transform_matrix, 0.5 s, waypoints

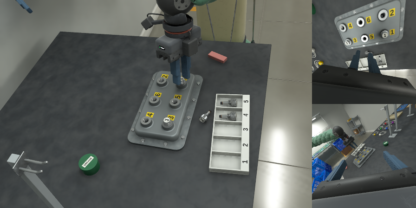R 814 -271 286, 47 84 -27, 80 -54 -27, 110. L 907 149 138, 19 2 -98, -90 40 -16, 24. Camera 1468 388 718, -58 -34 -74, -35 92 -15
right matrix: 0.368 0.800 0.474 0.814 0.089 -0.538 0.838 -0.271 0.925 -0.267 -0.269 0.286; gripper: 0.110
left matrix: -0.391 -0.901 0.189 0.907 -0.915 0.402 0.022 0.149 -0.096 -0.165 -0.982 0.138; gripper: 0.024

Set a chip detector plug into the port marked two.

right matrix: 0.368 0.800 0.475 0.814 0.089 -0.538 0.838 -0.271 0.926 -0.266 -0.269 0.286
left matrix: 0.128 -0.991 0.028 0.921 -0.979 -0.122 0.165 0.164 -0.160 -0.049 -0.986 0.121
